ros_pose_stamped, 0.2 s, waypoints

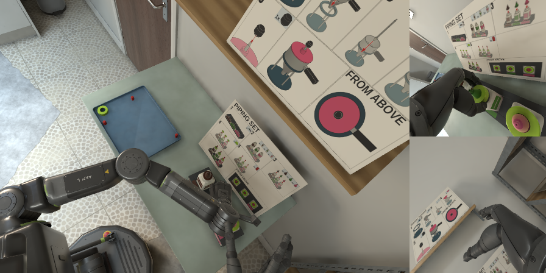R 531 -125 553, 63 77 11, 73 -63 26, 96, tips 15 -12 123, 21 106 124, 4 106 125, -13 107 122, -28 104 102. L 608 10 152, 0 0 -100, -60 -80 0, 40, tips 16 -18 124, 24 -73 125, 6 -74 125, -10 -40 61, -21 -40 55. Base. Camera 359 -83 1067, 30 34 -89, 88 -45 13
right_pose: {position: {x: 0.5306, y: -0.1247, z: 0.5526}, orientation: {x: -0.559, y: -0.361, z: -0.710, w: 0.230}}
right_gripper: {position: 0.0960}
right_thumb: {thumb_x: 0.0150, thumb_y: -0.0120, thumb_z: 0.1231}
right_index: {index_x: 0.0211, index_y: 0.1057, index_z: 0.1242}
right_middle: {middle_x: 0.0039, middle_y: 0.1063, middle_z: 0.1253}
right_ring: {ring_x: -0.0125, ring_y: 0.1067, ring_z: 0.1216}
right_little: {little_x: -0.0281, little_y: 0.1044, little_z: 0.1022}
left_pose: {position: {x: 0.6078, y: 0.0100, z: 0.1517}, orientation: {x: -0.949, y: 0.315, z: 0.001, w: 0.002}}
left_gripper: {position: 0.0398}
left_thumb: {thumb_x: 0.0156, thumb_y: -0.0184, thumb_z: 0.1244}
left_index: {index_x: 0.0241, index_y: -0.0728, index_z: 0.1254}
left_middle: {middle_x: 0.0059, middle_y: -0.0736, middle_z: 0.1253}
left_ring: {ring_x: -0.0095, ring_y: -0.0401, ring_z: 0.0609}
left_little: {little_x: -0.0205, little_y: -0.0396, little_z: 0.0550}
base: {forward: 0.0000, left: 0.0000, turn_left: 0.000}

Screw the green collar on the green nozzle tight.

right_pose: {position: {x: 0.5304, y: -0.1230, z: 0.5529}, orientation: {x: -0.559, y: -0.362, z: -0.710, w: 0.229}}
left_pose: {position: {x: 0.6068, y: 0.0104, z: 0.1515}, orientation: {x: -0.840, y: 0.543, z: 0.001, w: 0.002}}
left_gripper: {position: 0.0253}
left_thumb: {thumb_x: 0.0171, thumb_y: -0.0402, thumb_z: 0.1196}
left_index: {index_x: 0.0228, index_y: -0.0622, index_z: 0.1235}
left_middle: {middle_x: 0.0059, middle_y: -0.0610, middle_z: 0.1216}
left_ring: {ring_x: -0.0095, ring_y: -0.0401, ring_z: 0.0579}
left_little: {little_x: -0.0205, little_y: -0.0396, little_z: 0.0530}
base: {forward: 0.0000, left: -0.0001, turn_left: 0.000}
